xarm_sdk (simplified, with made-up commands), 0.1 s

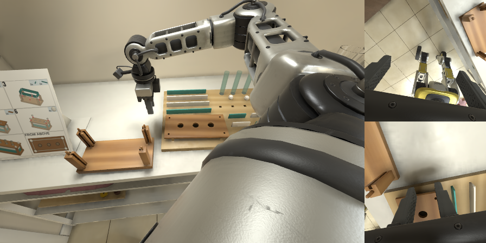R 444 -287 968, 0 0 -100, 70 -71 0, 32. L 365 171 1253, 0 0 -100, 0 -100 0, 110. Base. Head -49 48. Camera 91 -60 1336, 44 -51 -74, -76 -65 0
right.set_servo_cartesian([444.4, -286.7, 968.0, -180.0, 0.1, 44.6])
right.set_gripper_position(244)
left.set_servo_cartesian([365.3, 171.2, 1253.4, 179.9, 0.0, 0.1])
left.set_gripper_position(850)
base.move(0.0, 0.0, 0.0)
head.move(-49.2, 48.1)

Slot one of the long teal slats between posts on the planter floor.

right.set_servo_cartesian([421.2, -338.7, 963.3, -179.9, 0.4, 44.6])
left.set_servo_cartesian([365.4, 171.2, 1254.0, 179.9, 0.0, 0.1])
